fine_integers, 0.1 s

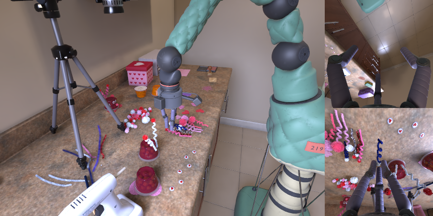R 332 -552 86, -1 0 -100, 76 65 -1, 14. L 491 -63 292, 0 0 -100, 0 100 0, 102. Camera 877 -346 482, -80 -35 -48, -38 93 -4
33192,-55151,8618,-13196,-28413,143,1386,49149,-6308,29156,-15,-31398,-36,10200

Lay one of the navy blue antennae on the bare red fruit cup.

40467,-52914,9116,-13210,-28446,73,1003,49134,-6300,29163,-13,-31406,-15,10200
